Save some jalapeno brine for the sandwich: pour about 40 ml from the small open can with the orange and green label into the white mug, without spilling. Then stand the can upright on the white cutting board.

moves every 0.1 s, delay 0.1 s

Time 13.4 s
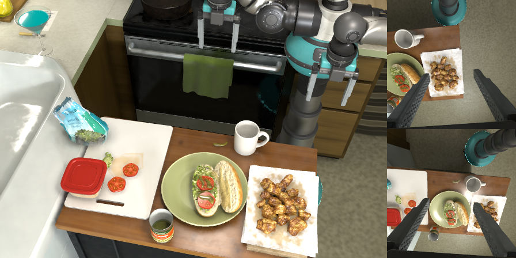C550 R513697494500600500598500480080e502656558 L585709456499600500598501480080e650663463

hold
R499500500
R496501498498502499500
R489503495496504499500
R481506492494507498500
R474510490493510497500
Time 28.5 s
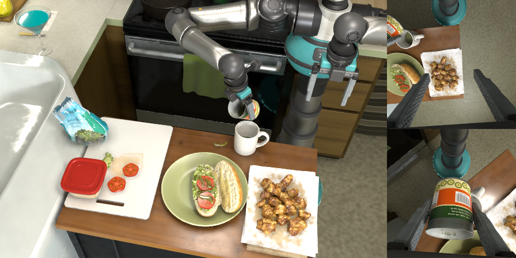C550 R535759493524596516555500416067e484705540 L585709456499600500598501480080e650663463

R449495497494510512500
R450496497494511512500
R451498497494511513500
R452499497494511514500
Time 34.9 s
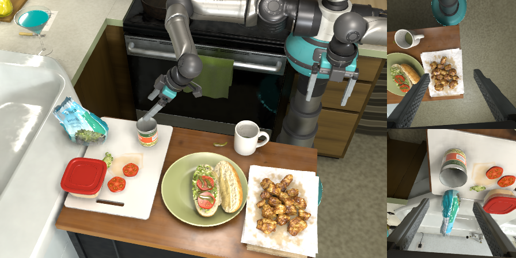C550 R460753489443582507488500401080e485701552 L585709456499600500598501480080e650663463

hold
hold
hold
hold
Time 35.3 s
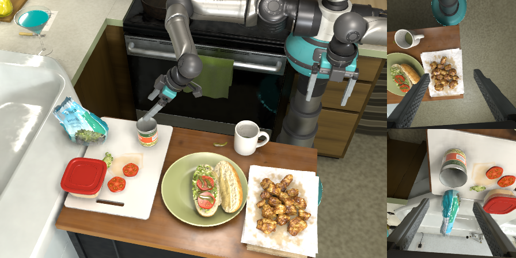C550 R460753489443582507488500401080e485701552 L585709456499600500598501480080e650663463

hold
hold
hold
hold
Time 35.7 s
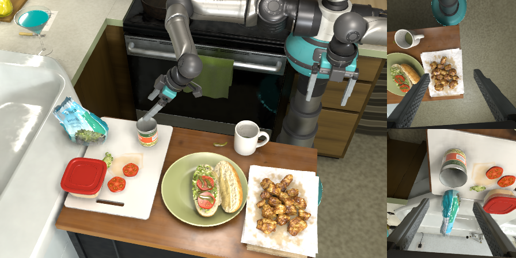C550 R460753489443582507488500401080e485701552 L585709456499600500598501480080e650663463

done
